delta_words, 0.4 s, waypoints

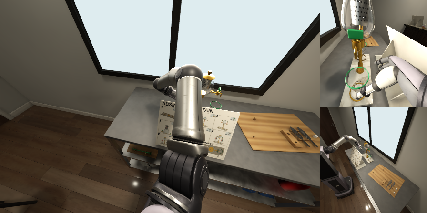R 144 495 562, 43 77 47, 72 3 -70, 61, tips 13 -11 103, 13 89 104, 6 36 63, -8 34 56. Base. Head -61 46. Camera 681, 0 72 70, 100 0 0

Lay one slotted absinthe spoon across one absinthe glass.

R left 33 up 42 away 12 ccw 6 tipright 2 close 7t500504501i500496501m499500500r500500498 B500500500
